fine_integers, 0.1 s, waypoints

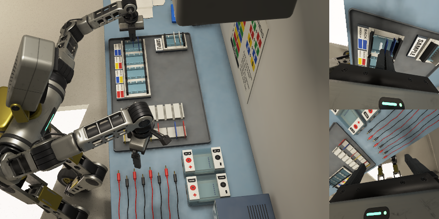R 490 -44 332, 0 0 -100, 0 -100 0, 110. L 203 634 91, 1 0 -100, 92 39 1, 2. Base. Camera 748 -671 1559, -16 54 -83, 96 29 0
48967,-4437,33233,-31407,-1,-8,11000,20269,63352,9132,17278,26183,50,169,0,0,0

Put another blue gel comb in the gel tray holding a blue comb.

48964,-4440,33226,-31411,-3,-8,11000,20259,63420,8941,17456,26115,6,40,-8,0,-1
